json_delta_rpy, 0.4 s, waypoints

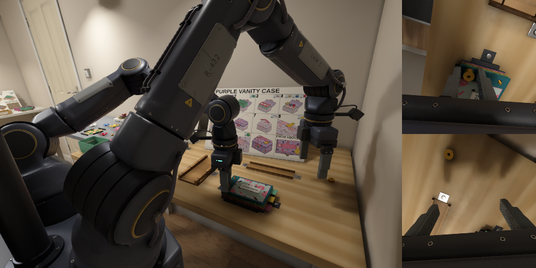R 512 -410 84, 0 0 -100, -87 -50 0, 100. L 364 -208 40, 0 0 -100, 98 21 0, 26. Base. Camera -58 -430 369, 77 54 -33, 55 -83 -7

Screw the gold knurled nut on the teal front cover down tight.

{"left": {"position": {"x": 0.1, "y": -0.3, "z": 0.0}, "rotation": {"roll": 0.3, "pitch": 0.1, "yaw": 17.5}, "grip": 0.28}}
